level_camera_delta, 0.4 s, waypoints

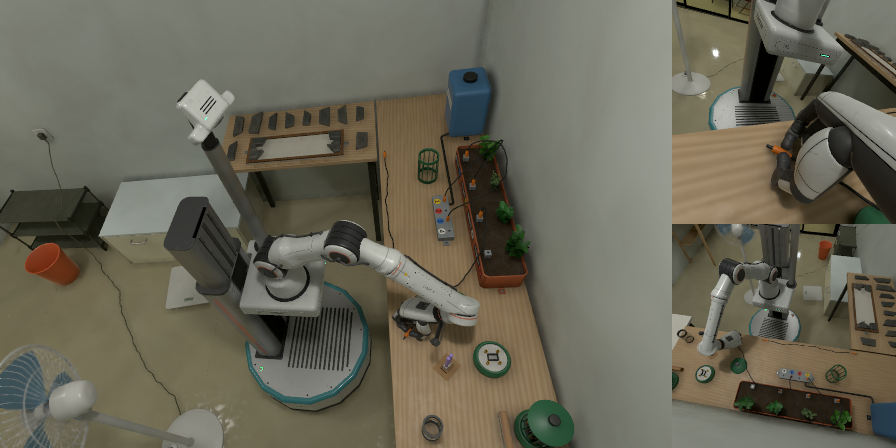R 58 1403 490, -15 97 -18, -76 0 65, 0, tips 25 54 154, 26 80 156, 9 64 88, -14 61 79, -32 60 72. Base. Camera 1402, -12 81 57, 99 14 0

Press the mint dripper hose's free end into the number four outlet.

R500500500500500500502t500497500i500503500m500499500r500500500l500500499 B500500500
